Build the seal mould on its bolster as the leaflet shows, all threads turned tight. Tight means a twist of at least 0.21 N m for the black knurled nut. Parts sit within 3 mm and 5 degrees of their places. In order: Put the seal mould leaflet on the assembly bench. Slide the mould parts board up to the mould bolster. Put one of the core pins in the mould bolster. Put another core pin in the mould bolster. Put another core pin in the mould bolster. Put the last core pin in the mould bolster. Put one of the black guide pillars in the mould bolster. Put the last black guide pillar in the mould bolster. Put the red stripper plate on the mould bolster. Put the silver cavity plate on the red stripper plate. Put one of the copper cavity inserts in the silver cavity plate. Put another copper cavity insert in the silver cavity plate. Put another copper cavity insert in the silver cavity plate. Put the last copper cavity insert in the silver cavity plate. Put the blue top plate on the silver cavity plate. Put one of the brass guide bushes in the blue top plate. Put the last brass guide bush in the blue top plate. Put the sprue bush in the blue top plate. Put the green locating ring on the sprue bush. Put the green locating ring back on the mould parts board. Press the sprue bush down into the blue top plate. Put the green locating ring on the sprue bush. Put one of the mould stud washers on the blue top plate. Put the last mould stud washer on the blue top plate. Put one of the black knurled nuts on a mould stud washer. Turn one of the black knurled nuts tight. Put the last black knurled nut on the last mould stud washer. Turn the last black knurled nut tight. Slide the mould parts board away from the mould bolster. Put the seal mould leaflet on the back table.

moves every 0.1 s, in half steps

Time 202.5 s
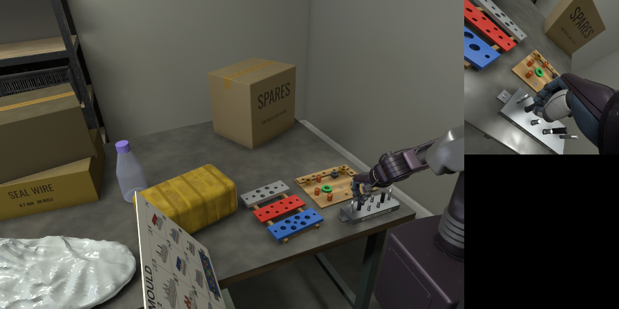C532 R587672446504600503466499594004t512530604i520548606m506545605r491536547l482535543e658605418

hold
hold
R498498499
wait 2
Rt502508498i498492497
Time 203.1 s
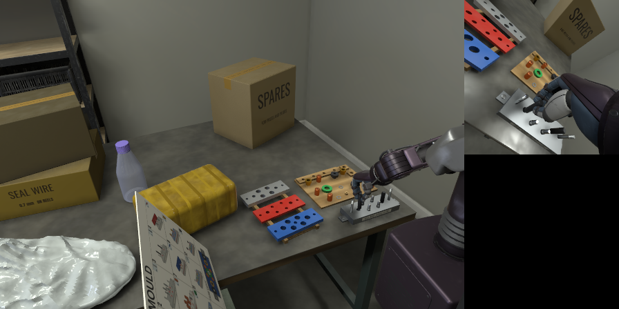C532 R587670446504600503466499594004t512530604i520548606m506545605r491536547l482535543e658604418

hold
hold
hold
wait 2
R499500497501500503500
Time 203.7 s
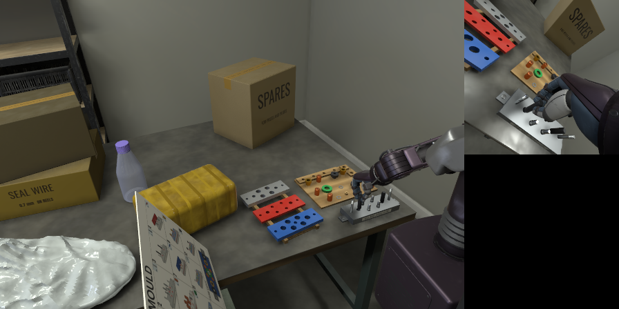C532 R587670446504600503466499594004t512530604i520547606m506545605r491536547l482535543e658604418

R501502498503500505500
R501502498503500505500
R501500498503500503500
R499500497503498503500
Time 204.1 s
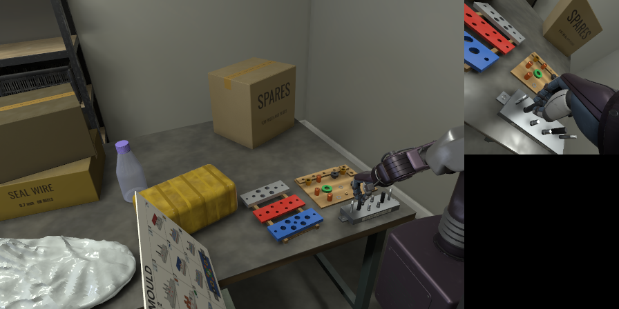C532 R587671446501600504466496594004t512530604i520547606m506545605r491536547l482535543e659606418

R499502497503498503500
R499504497
R498506499
R498508499
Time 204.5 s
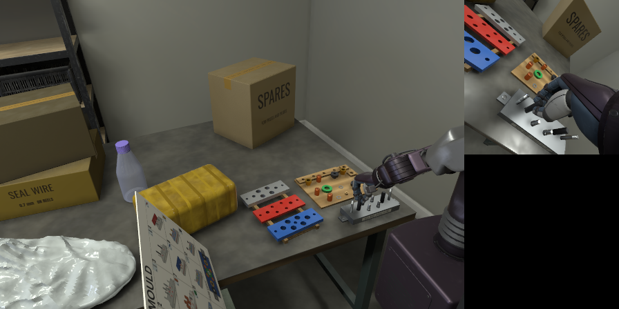C532 R587671446500600506465494594004t512530604i520547606m506545605r491536547l482535543e660607418

Rm500499500
R501502498
hold
hold
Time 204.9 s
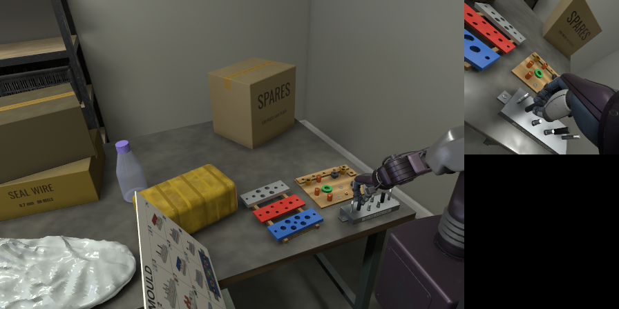C532 R588672446500600506465495594004t512530604i520547606m506546606r491536547l482535543e660607418

hold
R498504499
R499508497
R499510497
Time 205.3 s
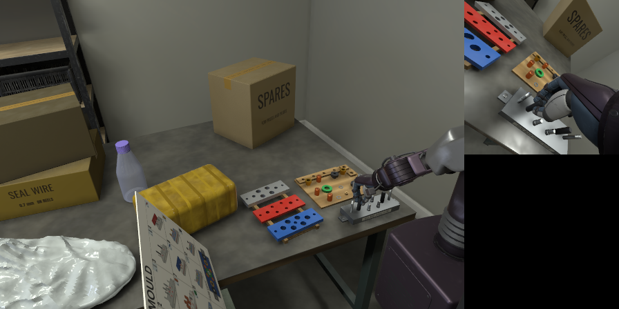C532 R588674446500600506465494594004t512530604i520547606m506546606r491536547l482535543e660608418

R499508497
hold
hold
hold
Rt501504499i499496499
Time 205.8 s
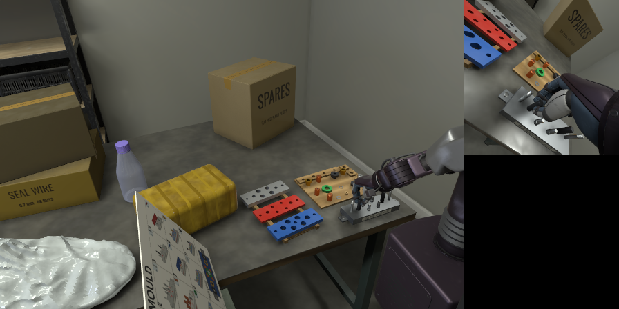C532 R588674446500600506465495594004t512530604i520547606m506546606r491536547l482535543e660609418

Rt500501500i500499500m500499500
Rt500498500i500502500m500502500
Rt500496500i500504500m500505500
Rt500494499i500507499m500511499r500500501l500500501
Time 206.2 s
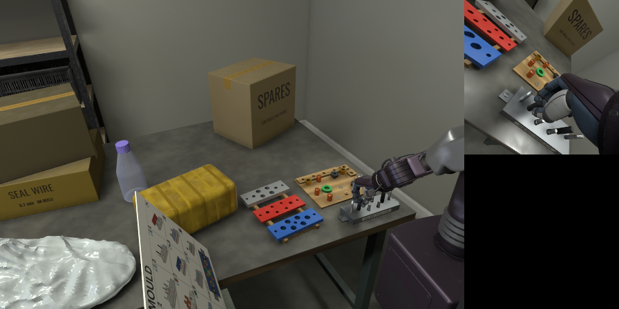C532 R588674446500600506465495594011t512527604i520551606m506549606r491536548l482535543e660609418

Rt500495500m500509499r500499504l501498502
Rt500498500i500503500m500504500r500499503l501498503
Rr501498504l501498503
Rr500499503
